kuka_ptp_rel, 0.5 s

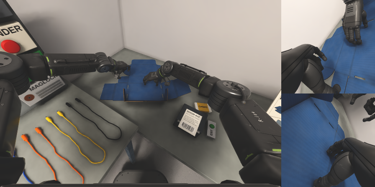R joints 73 21 -88 53 107 -45 -66, 654 -71 15, 24 -3 -97, 17 98 2, 66, tips 13 0 105, 18 78 105, 3 79 105, -11 79 102, -23 80 90. L joints 98 33 -117 84 71 -24 26, 651 101 106, 23 -1 -97, -74 64 -18, 42, tips 13 -2 98, 12 -76 99, 5 -37 63, -8 -34 55, -18 -33 50. Torso joints 677. Base. Head 0 50. Camera 125 0 543, 64 0 -76, 0 -100 0

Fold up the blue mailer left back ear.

R: PTP_REL {A1 -0.06, A2 -0.08, A3 0.02, A4 -0.14, A5 0.02, A6 0.01, A7 -0.10}
R: GRIP(66.6)
L: PTP_REL {A1 -11.06, A2 -6.00, A3 4.63, A4 -22.54, A5 22.74, A6 6.26, A7 -44.42}
L: GRIP(41.7)
